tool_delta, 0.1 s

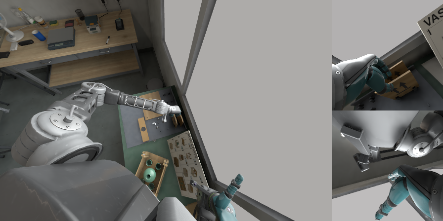R 181 308 -103, 33 -72 62, -31 -70 -65, 96, tips 15 -12 123, 21 106 124, 4 106 125, -13 107 122. L 67 826 281, 1 100 0, -95 1 -30, 22, tips 15 -28 124, 24 -65 125, 7 -66 125, -10 -40 66. Base. Head 45 69. Camera 1014, 0 93 36, 100 0 0

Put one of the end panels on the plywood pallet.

R500500500t500500500i500500500m500500500r500500500 L501499521500500500499t500500500i500500500m500500500r500500500 B500500500 E500500
